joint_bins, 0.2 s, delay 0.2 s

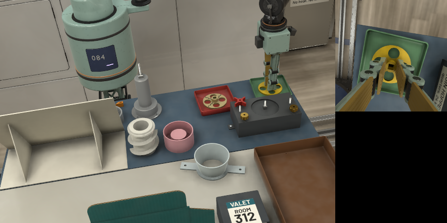R joints -54 50 101 0 28 -37, 500 639 34, 0 0 -100, 100 1 0, 23. Torso joints 156. Camera 1817 169 1037, -78 4 -63, 13 99 -10

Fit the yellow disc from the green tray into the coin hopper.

128 122 129 128 133 123 17 128
